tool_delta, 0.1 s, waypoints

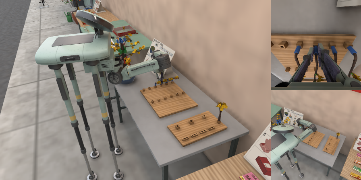R 143 1005 1608, 11 95 -29, 94 0 35, 12. Base. Camera 1070, -5 56 83, 100 8 0

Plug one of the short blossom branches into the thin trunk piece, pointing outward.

R495500483500501500488 B500500500
